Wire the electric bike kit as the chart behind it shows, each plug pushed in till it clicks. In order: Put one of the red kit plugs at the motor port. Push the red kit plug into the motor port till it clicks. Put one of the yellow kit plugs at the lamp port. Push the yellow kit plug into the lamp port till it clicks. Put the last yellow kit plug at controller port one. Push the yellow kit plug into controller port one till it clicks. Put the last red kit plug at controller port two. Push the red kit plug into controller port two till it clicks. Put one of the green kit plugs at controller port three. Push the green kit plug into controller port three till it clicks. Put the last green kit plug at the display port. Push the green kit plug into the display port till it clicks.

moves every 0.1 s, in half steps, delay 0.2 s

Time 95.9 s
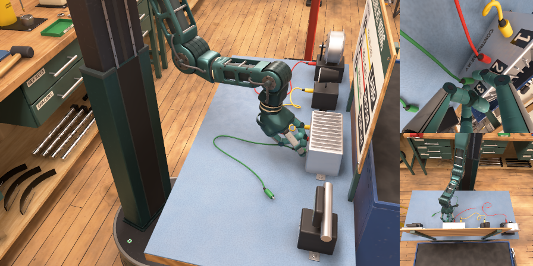C540 R558681446557581484578441478032t500529607i519511652m481511652e486625489

R481500506
R478500506
R481502506499500502500
R488500503
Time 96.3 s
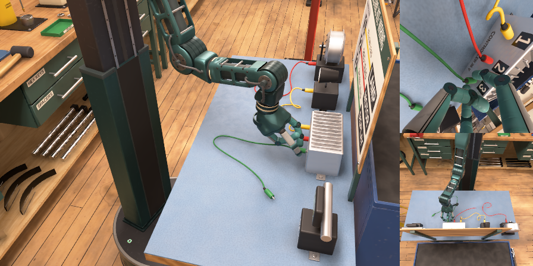C540 R555681447557581484578441478032t500529606i519511652m481511652e483627491

R493502502
hold
hold
hold
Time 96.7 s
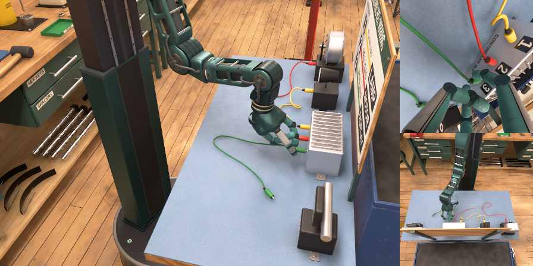C540 R553681447556581484578442478032t500529607i519511652m481511652e481627492

Ri489494497m510494498
Ri485491492m515491492
Ri485492492m515492492
Ri486492491m514492491
Ri486492490m514492490
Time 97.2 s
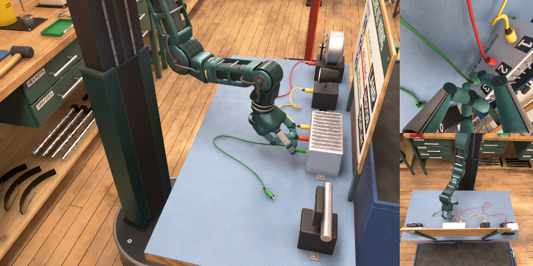C540 R553681447556581484578442478018t500529606i510506648m490506649e482627492

hold
Rt500500498
Rt500500497
hold
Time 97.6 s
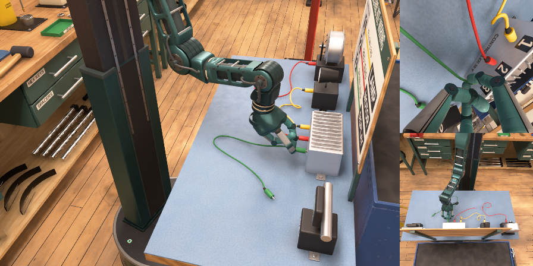C540 R553681447556581484578442478017t500529605i509505648m491505648e482627492

Ri487493491
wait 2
R506502499
R514504498
R521502495
R525500493t500500502
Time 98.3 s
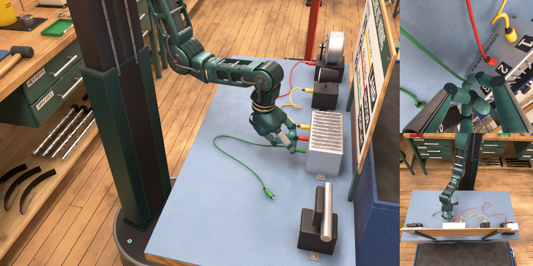C540 R554682447556581484578442478017t500529603i509505647m491505648e483627491

R530498492t500499500
R533498492t500499499
R532498494500498497500
R530496492
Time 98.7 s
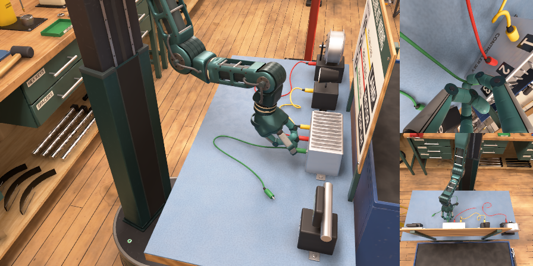C540 R555682447555582484579443478016t500529604i508505647m491505647e485626490

R525494493t500501500
R518496496
R511498498
R506498499
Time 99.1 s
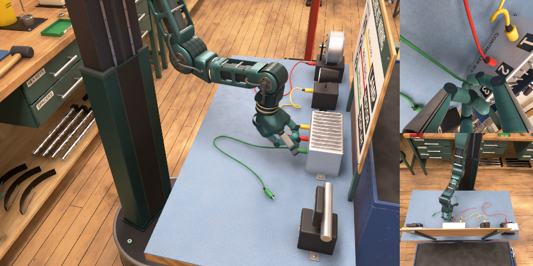C540 R555682447555582484579443477016t500529603i508505647m491505647e484626490

R504498498
hold
hold
Ri504502499m498501498
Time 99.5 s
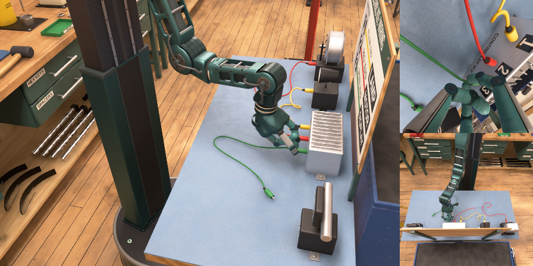C540 R555682447556581484578442478017t500529603i508505647m490506647e483626491

Rt500499500i507504499m493504499
Ri507504499
Rt500500501i507504499m493504499
Ri508505502m491505501
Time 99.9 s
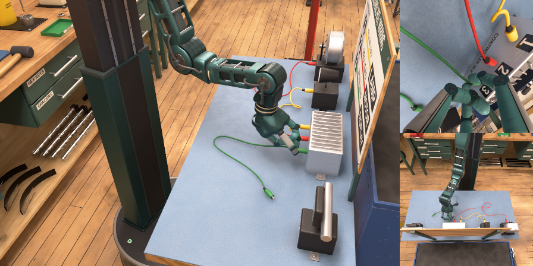C540 R556682447556581484578442478024t500528603i514508646m486508646e484626491

Rt500501501i504502504m495503504
Rt500500502i499499503m501499503
Rt500500502i497498502m504498502
Ri499499503m503499503
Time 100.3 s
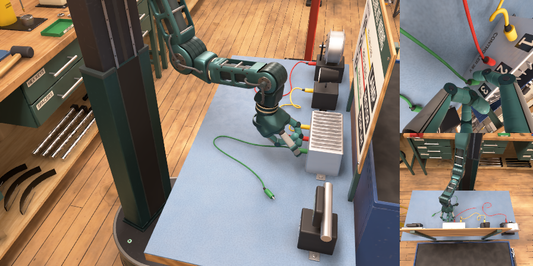C540 R556682447556581484578441479034t500529605i520511649m479512649e484626490

Rm500500503
hold
Ri500500501
R497496500
R493482502
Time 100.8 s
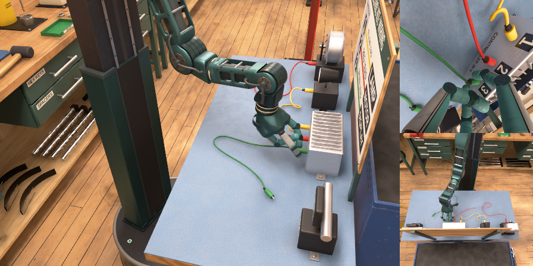C540 R556682447556581484578441479032t500529606i519511652m481511652e484626490

R486466505500502500500
R471452509498510496500
R456450513496518495500
R450462501495524494500
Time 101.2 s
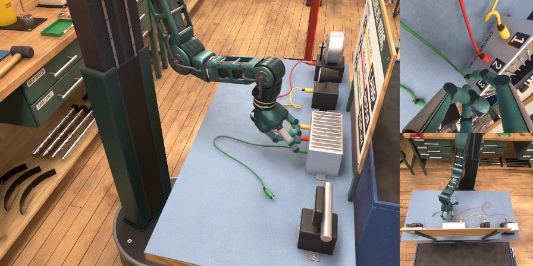C540 R551674448557580481576440475032t500529606i519511652m481511652e481627492

R454480481496530495500
R468498466500534497500
R481510459503534500500
R486514455505534504500
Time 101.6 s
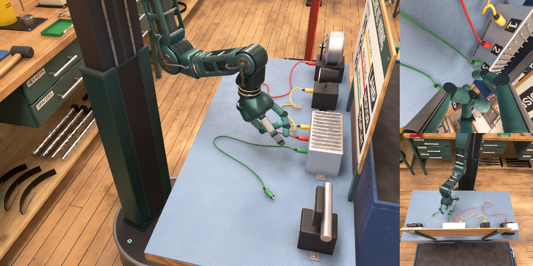C540 R543670444554578468568437462032t500529606i519511652m481511652e474629496

R487512456505534506500
R487512456505534506500
R487512456505534504500
R486514455503534502500
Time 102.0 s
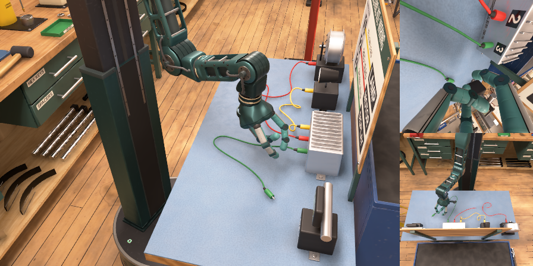C540 R540673434542581459558441444032t500529606i519511652m481511652e478628492

R486514455502530501500
R488512459500524500500
R488512462500520500500
R491510469500514500500
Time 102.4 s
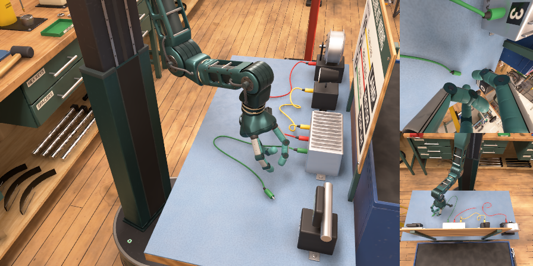C540 R537676425532582452545443431032t500529606i519511652m481511652e480626487

R492506477500510500500
R495502489
R498500496
hold
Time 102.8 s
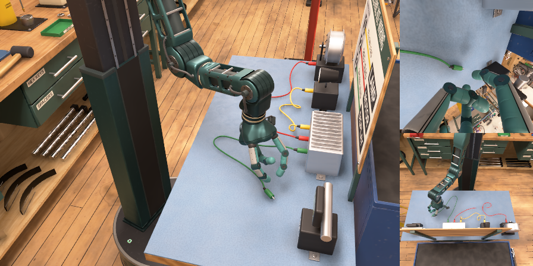C540 R535678419528582450539443428032t500529606i519511652m481511652e482625484

hold
hold
R498514499
R494530498
R491544499
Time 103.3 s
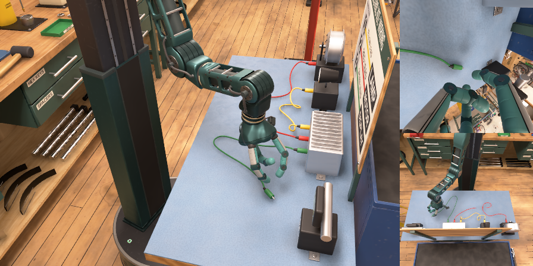C540 R535680419528582450539443428032t500529606i519511652m481511652e482625484

R491550499
R493544500
R496534499
R500522500
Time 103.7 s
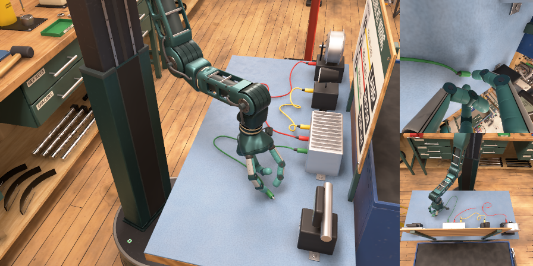C540 R533688419528582450539443428032t500529606i519511652m481511652e481625484

R500514500
hold
hold
hold
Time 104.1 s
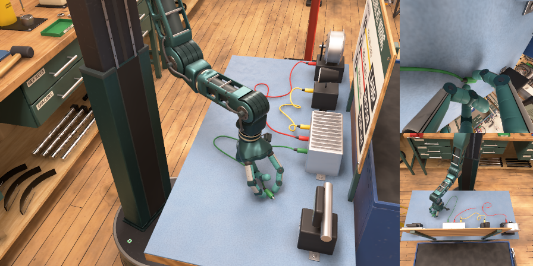C540 R533692419528582450539443428032t500529606i519511652m481511652e481625484

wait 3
Ri493496501m507496501
Ri485491492m515492492
Ri485491492m515491492
Ri485492491m514492491
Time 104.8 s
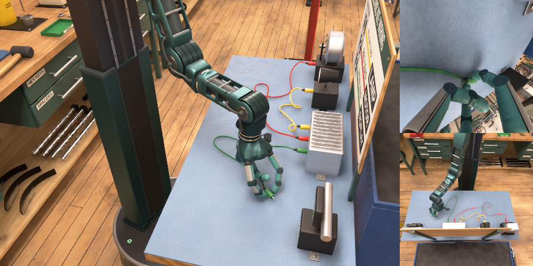C540 R533692419528582450539443428023t500529606i513508652m487507651e481625484

Ri486492491m514492491
hold
hold
Rt500500498
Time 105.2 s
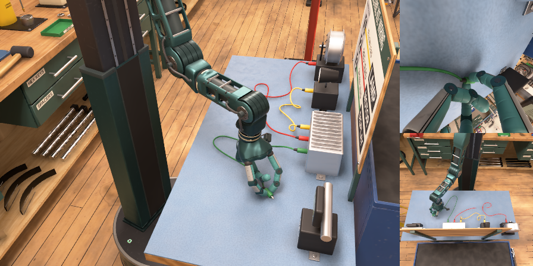C540 R533692419528582450539443428021t500529606i512507650m489507650e481625484

Rt500500499
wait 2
R500488500
R500472500
R497454490499498502500
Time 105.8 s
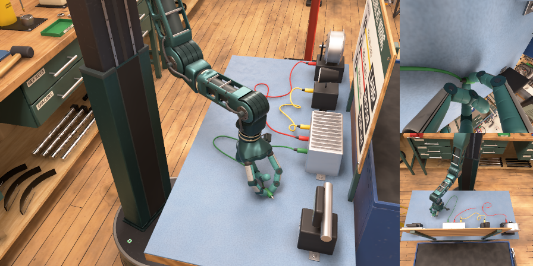C540 R533692419528582450539443428021t500529605i512507650m489507650e481625484

R493442480498496503500
R489448467495486506500
R487460461495474511500
R485472459492470514500
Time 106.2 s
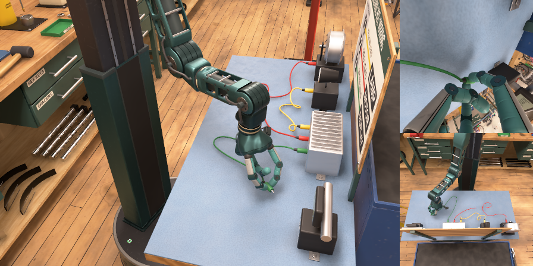C540 R532681416528582450542442430021t500529605i512507650m489507650e481625482

R487478463489470515500
R488484466488470513500
R488484466488468513500
R486486468487470511500
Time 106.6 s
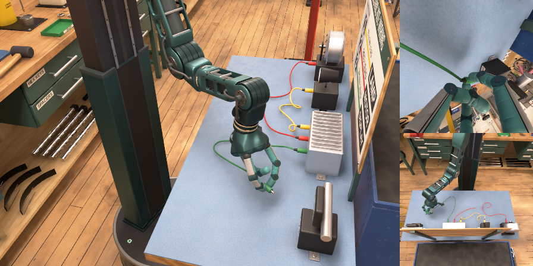C540 R529676408531581451562443445021t500529605i512507650m489507650e482623478

R488486466487470511500
R488488466486470509500
R489488465486470509500
R487488463486470509500
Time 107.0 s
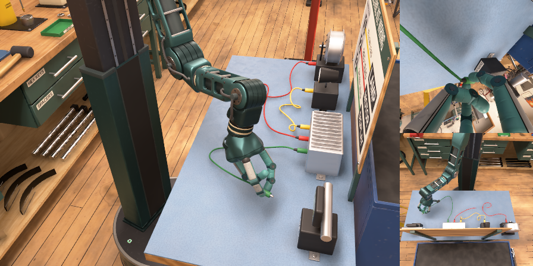C540 R527672400536580452577445467021t500529605i512507650m489507650e482622476

R489488465485472507500
R488490466488478503500
R490490470490482503500
R492492477493488502500
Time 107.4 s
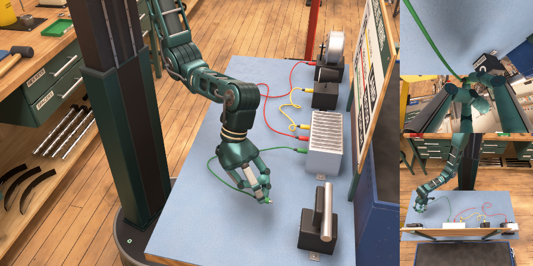C540 R524670393542577452584447490021t500529605i512507650m489507650e480622474

R495494484496492502500
R497496490496496502500
hold
hold
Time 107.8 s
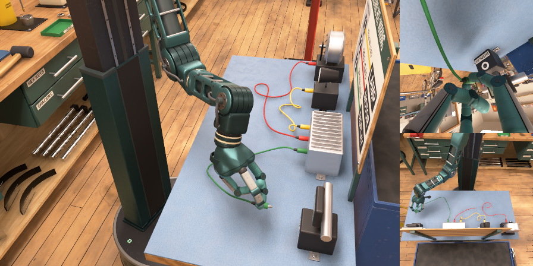C540 R523668388545575453586448499021t500529605i512507650m489507650e480621473

R500500500
hold
hold
R503506500
R507512500
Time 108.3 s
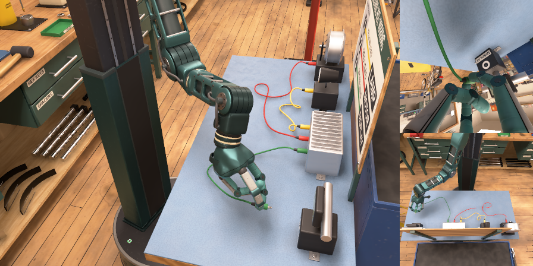C540 R523668388545575452586449500021t500529605i512507650m489507650e480621473

R514518501
R520524500
R526532499
R528536498502500501500
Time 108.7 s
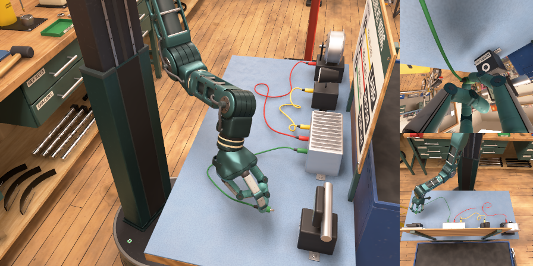C540 R525672388545575452586449500021t500529605i512507650m489507650e481621472

R528534498
R528528498
R527518497
R524510495
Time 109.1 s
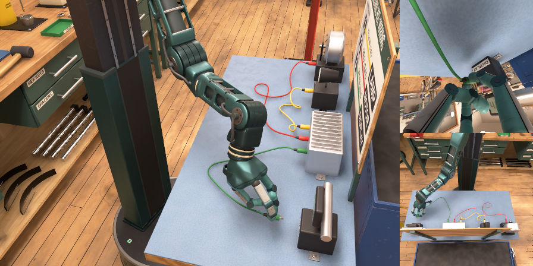C540 R532680387545576453586449499021t500529605i512507650m489507650e485618469

R518504496
R512500497
R512500497
R515500496
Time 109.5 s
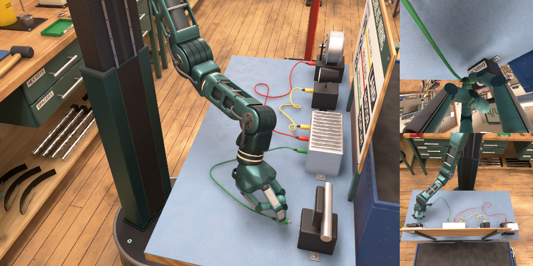C540 R536681386545576452586449499021t500529605i512507650m489507650e488616467

R516500495
R516500495
R515498496
R512498497
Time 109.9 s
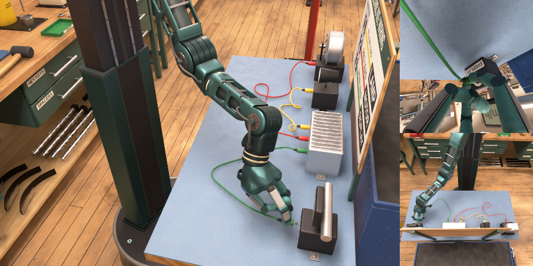C540 R539681385545576452586449499021t500529605i512507650m489507650e491613465

R511498498
R512498497
R514498495
R514500495
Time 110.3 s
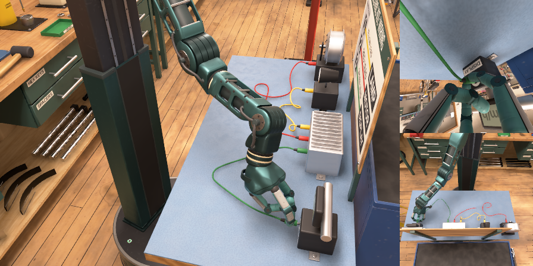C540 R540681385544576453586449499021t500529605i512507650m489507649e493612464

hold
R512498497
hold
hold
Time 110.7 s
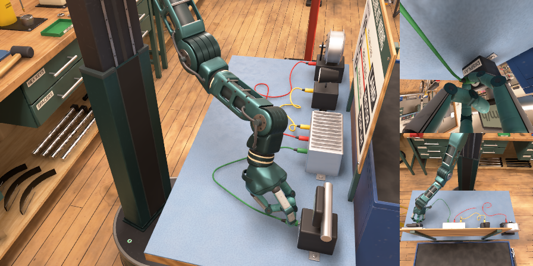C540 R541681385544576453586449499021t500529605i512507650m489507649e493611463

R508500499t500500499
R506500499t500499498
hold
R504500498
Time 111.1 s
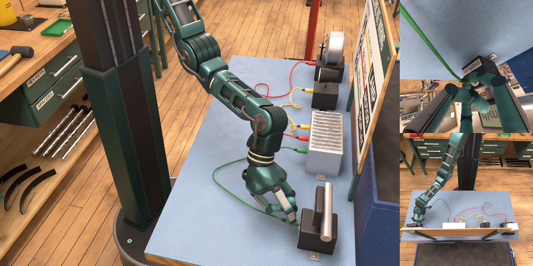C540 R541681385544576452586449499021t500529604i512507650m489507649e493612463

hold
Rt500501501
Ri503502499m497502499
Rt500501502i507504499m493504499
Rt500501502i507504499m493504499
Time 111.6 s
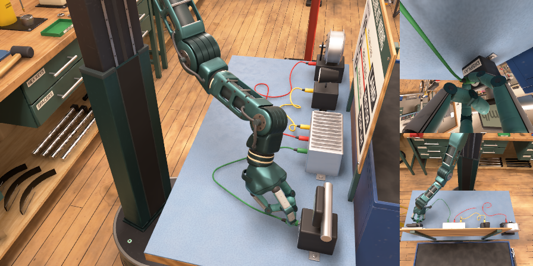C540 R541681385544576453586449499022t500529604i513507650m488507649e493612464

Rt500500501i507504499m492504499
Rt500499498i504502502m496502502
Ri501500503m499500503
Ri498499502m502499502
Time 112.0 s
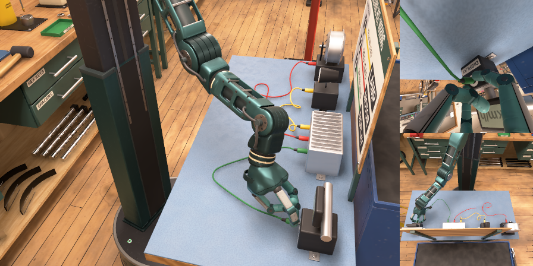C540 R542681385545576453586449499034t500529605i520512649m480512648e493611463

Ri498499502m502499503
hold
Rt500500501
Rt500501501
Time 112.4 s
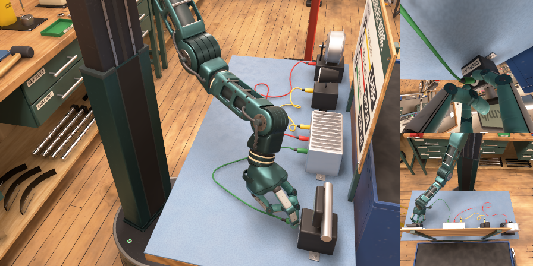C540 R541681385545576453586449499032t500528604i519511652m481511652e493611463

Rt500501502
Rt500501502
R499500502
R493500502
R489500505
R482500504500498497500
R477502508
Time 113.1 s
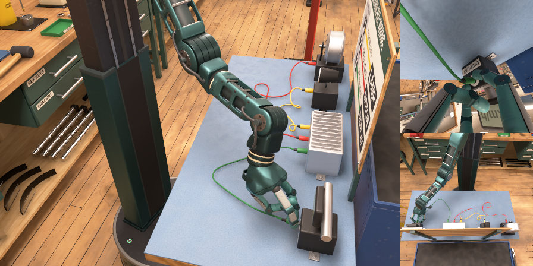C540 R540681385545576453586449499032t500530606i519511652m481511653e492613464

R480502507
R486500505
hold
hold
